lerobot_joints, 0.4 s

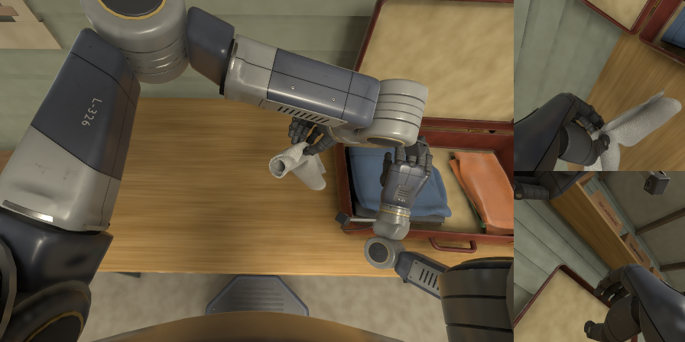R joints -81 -55 30 103 80 83 -45, 429 -313 1100, 95 -24 -18, 17 -4 98, 39, tips 15 20 125, 21 74 126, 4 74 126, -13 75 121, -28 77 109. L joints -20 104 -106 80 76 -98 83, 404 -99 1132, -7 41 -91, -99 10 12, 4, tips 18 -41 122, 21 -60 125, 4 -60 124, -13 -56 122, -28 -58 109. Torso joints 716. Base. Head 1 60. Camera 100 3 1560, 50 1 -87, 2 -100 0
{"right_j1.pos": -81.2, "right_j2.pos": -55.4, "right_j3.pos": 30.3, "right_j4.pos": 103.1, "right_j5.pos": 80.3, "right_j6.pos": 82.7, "right_j7.pos": -45.4, "right_grip.pos": 41, "right_thumb_x.pos": 14.8, "right_thumb_y.pos": 19.8, "right_thumb_z.pos": 124.8, "right_index_x.pos": 21.3, "right_index_y.pos": 74.0, "right_index_z.pos": 125.6, "right_middle_x.pos": 3.8, "right_middle_y.pos": 74.0, "right_middle_z.pos": 125.9, "right_ring_x.pos": -13.0, "right_ring_y.pos": 74.6, "right_ring_z.pos": 121.1, "right_little_x.pos": -27.6, "right_little_y.pos": 76.7, "right_little_z.pos": 109.3, "left_j1.pos": -20.4, "left_j2.pos": 104.1, "left_j3.pos": -106.4, "left_j4.pos": 80.2, "left_j5.pos": 76.4, "left_j6.pos": -97.8, "left_j7.pos": 83.3, "left_grip.pos": 4, "left_thumb_x.pos": 18.0, "left_thumb_y.pos": -41.3, "left_thumb_z.pos": 122.1, "left_index_x.pos": 20.9, "left_index_y.pos": -60.3, "left_index_z.pos": 125.4, "left_middle_x.pos": 3.7, "left_middle_y.pos": -59.9, "left_middle_z.pos": 124.2, "left_ring_x.pos": -12.7, "left_ring_y.pos": -56.2, "left_ring_z.pos": 121.8, "left_little_x.pos": -28.1, "left_little_y.pos": -57.9, "left_little_z.pos": 109.2, "t1.pos": 716.3, "forward.pos": 0.0, "left.pos": 0.0, "turn_left.pos": 0.0, "pan.pos": 1.1, "tilt.pos": 60.1}

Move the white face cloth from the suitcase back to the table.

{"right_j1.pos": -81.2, "right_j2.pos": -55.5, "right_j3.pos": 30.3, "right_j4.pos": 103.1, "right_j5.pos": 80.3, "right_j6.pos": 82.7, "right_j7.pos": -45.2, "right_grip.pos": 41, "right_thumb_x.pos": 14.8, "right_thumb_y.pos": 19.9, "right_thumb_z.pos": 124.8, "right_index_x.pos": 21.3, "right_index_y.pos": 73.7, "right_index_z.pos": 125.6, "right_middle_x.pos": 3.8, "right_middle_y.pos": 73.7, "right_middle_z.pos": 125.9, "right_ring_x.pos": -13.0, "right_ring_y.pos": 74.7, "right_ring_z.pos": 121.1, "right_little_x.pos": -27.5, "right_little_y.pos": 76.3, "right_little_z.pos": 109.3, "left_j1.pos": -20.6, "left_j2.pos": 104.1, "left_j3.pos": -106.5, "left_j4.pos": 80.0, "left_j5.pos": 76.4, "left_j6.pos": -97.8, "left_j7.pos": 83.3, "left_grip.pos": 0, "left_thumb_x.pos": 16.4, "left_thumb_y.pos": -48.3, "left_thumb_z.pos": 119.5, "left_index_x.pos": 20.6, "left_index_y.pos": -53.2, "left_index_z.pos": 123.2, "left_middle_x.pos": 3.8, "left_middle_y.pos": -58.2, "left_middle_z.pos": 123.4, "left_ring_x.pos": -12.7, "left_ring_y.pos": -56.4, "left_ring_z.pos": 121.8, "left_little_x.pos": -28.0, "left_little_y.pos": -57.9, "left_little_z.pos": 109.2, "t1.pos": 716.3, "forward.pos": 0.0, "left.pos": 11.3, "turn_left.pos": 0.1, "pan.pos": 1.1, "tilt.pos": 59.9}
